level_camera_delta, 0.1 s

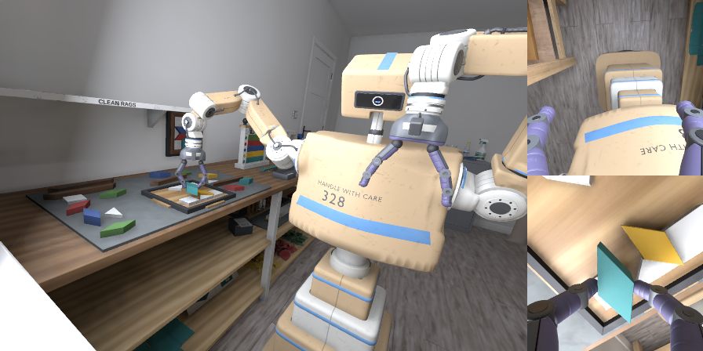R -246 287 891, 0 100 -1, 95 0 33, 34, tips 0 -25 146, 0 25 147. L 295 112 466, 0 100 0, -83 0 55, 126, tips 0 75 146, 0 -74 147. Base. Camera 1145, 3 24 97, 99 -11 0

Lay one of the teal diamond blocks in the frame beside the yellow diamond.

R507503521501510500485t500506498i500492498 L500500500500500500500 B500500500
